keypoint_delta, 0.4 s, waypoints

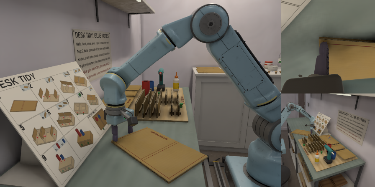R -94 326 627, -4 100 -5, 59 7 80, 72. Base. Camera 1205, -1 26 96, 100 3 0

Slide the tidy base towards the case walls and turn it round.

R511505521488501513511499493
